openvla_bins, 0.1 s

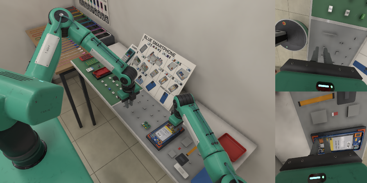R 203 186 945, 2 67 74, -79 47 -40, 18. L -48 72 1013, -2 70 71, 79 -43 44, 17. Base. Camera 839, 1 -70 -71

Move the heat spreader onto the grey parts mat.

128 129 129 128 128 128 41 128 128 128 128 128 128 41 128 128 128
